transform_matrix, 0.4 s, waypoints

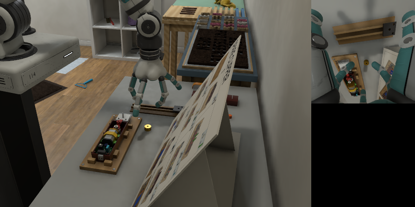R 471 119 878, 0 -1 -100, 58 -82 0, 158, tips 0 -119 127, 112 -36 129, 19 26 146, -67 93 131, -31 -10 147. Base. Camera 788 -694 1364, -30 82 -50, 94 34 0
matrix: 0.816 0.578 -0.002 0.471 0.578 -0.816 -0.006 0.119 -0.005 0.003 -1.000 0.878; gripper: 0.158; thumb: 0.000 -0.119 0.127; index: 0.112 -0.036 0.129; middle: 0.019 0.026 0.146; ring: -0.067 0.093 0.131; little: -0.031 -0.010 0.147
base: 0.000 0.000 0.000

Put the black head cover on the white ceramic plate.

matrix: 1.000 0.000 0.000 0.508 0.000 -1.000 -0.004 0.151 0.000 0.004 -1.000 0.875; thumb: 0.000 -0.118 0.128; ring: -0.069 0.095 0.129
